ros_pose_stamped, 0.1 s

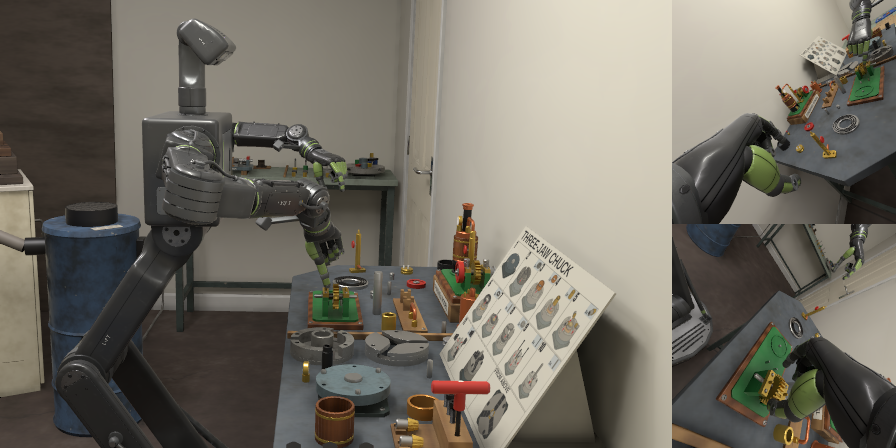R 337 -204 104, 28 0 -96, -1 100 0, 35, tips 15 12 124, 15 81 126, 6 43 73, -10 40 65, -22 39 59. L 365 333 206, 27 -31 -91, -61 68 -41, 35, tips 15 -13 125, 15 -81 126, 6 -43 74, -10 -40 66, -21 -39 60. Base. Camera 305 -1729 546, 3 98 -21, 100 -3 3
right_pose: {position: {x: 0.3370, y: -0.2042, z: 0.1039}, orientation: {x: -0.006, y: 0.990, z: 0.000, w: 0.143}}
right_gripper: {position: 0.0353}
right_thumb: {thumb_x: 0.0148, thumb_y: 0.0120, thumb_z: 0.1242}
right_index: {index_x: 0.0147, index_y: 0.0813, index_z: 0.1256}
right_middle: {middle_x: 0.0065, middle_y: 0.0432, middle_z: 0.0730}
right_ring: {ring_x: -0.0097, ring_y: 0.0404, ring_z: 0.0647}
right_little: {little_x: -0.0217, little_y: 0.0392, little_z: 0.0587}
left_pose: {position: {x: 0.3647, y: 0.3332, z: 0.2060}, orientation: {x: -0.351, y: 0.913, z: -0.197, w: 0.074}}
left_gripper: {position: 0.0347}
left_thumb: {thumb_x: 0.0147, thumb_y: -0.0127, thumb_z: 0.1248}
left_index: {index_x: 0.0151, index_y: -0.0813, index_z: 0.1257}
left_middle: {middle_x: 0.0063, middle_y: -0.0434, middle_z: 0.0743}
left_ring: {ring_x: -0.0098, ring_y: -0.0403, ring_z: 0.0660}
left_little: {little_x: -0.0215, little_y: -0.0393, little_z: 0.0597}
base: {forward: 0.0000, left: 0.0000, turn_left: 0.000}

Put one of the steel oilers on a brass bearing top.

right_pose: {position: {x: 0.3378, y: -0.2040, z: 0.1076}, orientation: {x: -0.007, y: 0.990, z: 0.001, w: 0.143}}
right_thumb: {thumb_x: 0.0147, thumb_y: 0.0121, thumb_z: 0.1242}
right_index: {index_x: 0.0147, index_y: 0.0819, index_z: 0.1256}
right_middle: {middle_x: 0.0065, middle_y: 0.0435, middle_z: 0.0740}
right_ring: {ring_x: -0.0097, ring_y: 0.0404, ring_z: 0.0662}
right_little: {little_x: -0.0216, little_y: 0.0392, little_z: 0.0591}
left_gripper: {position: 0.0343}
left_thumb: {thumb_x: 0.0147, thumb_y: -0.0125, thumb_z: 0.1248}
left_index: {index_x: 0.0150, index_y: -0.0811, index_z: 0.1257}
left_middle: {middle_x: 0.0063, middle_y: -0.0434, middle_z: 0.0744}
left_ring: {ring_x: -0.0098, ring_y: -0.0404, ring_z: 0.0661}
left_little: {little_x: -0.0213, little_y: -0.0393, little_z: 0.0597}
base: {forward: 0.0002, left: 0.0002, turn_left: 0.000}
